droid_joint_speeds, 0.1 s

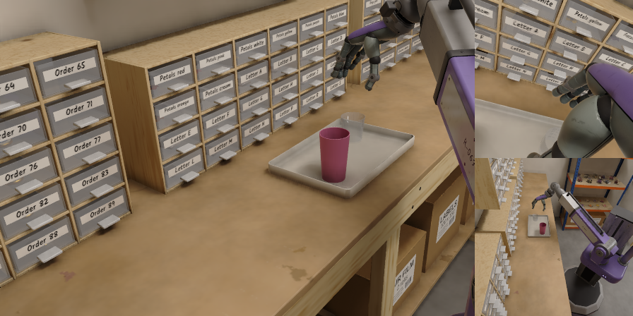R joints 96 112 132 34 -86 -27, 109 -631 175, 26 11 -96, 52 -86 4, 79, tips 15 1 122, 21 95 122, 4 94 123, -12 96 120, -28 94 102. Torso joints 534. Camera 392 360 510, -2 -89 -45, -100 6 -7

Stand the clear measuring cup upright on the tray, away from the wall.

[0.14, -0.26, 0.064, -0.10, 0.34, 0.47, 0.15, 0.000, 0.000, 0.000, 0.000, 0.000, 0.000, 0.000, 0.000, 0.000, 0.000, 0.000, 0.000, 0.000, 0.000, 0.000, 0.000]
